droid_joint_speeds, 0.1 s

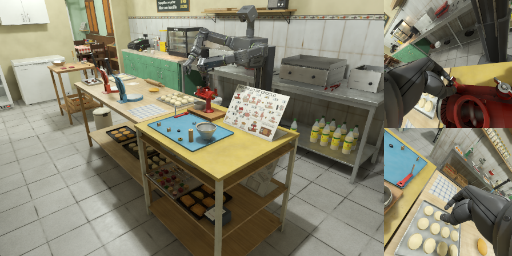R joints 114 36 -124 106 65 -49 73, 568 -118 280, 0 1 -100, 99 17 0, 5, tips 13 27 105, 13 52 105, 6 37 62, -8 34 55, -18 33 50. L joints 90 37 -103 87 128 -72 -81, 476 107 229, -4 4 -100, 52 85 1, 9, tips 13 -25 104, 13 -54 105, 6 -38 53, -8 -36 47, -18 -35 43. Torso joints 894. Base. Camera 1210 1940 765, -28 -86 -42, -95 32 -3

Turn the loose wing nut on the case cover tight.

[0.00, 0.00, 0.00, 0.00, 0.00, 0.00, 0.00, 0.94, 0.000, 0.000, 0.000, 0.000, 0.000, 0.000, 0.000, 0.000, 0.000, 0.000, 0.000, 0.000, 0.000, 0.000, 0.000, 0.00, 0.00, 0.00, 0.00, 0.00, 0.00, 0.00, 0.74, 0.000, 0.000, 0.000, 0.000, -0.012, 0.000, 0.000, 0.010, 0.022, 0.000, 0.000, 0.000, -0.001, 0.010, 0.001, 0.000, 0.000, 0.000, 0.00]
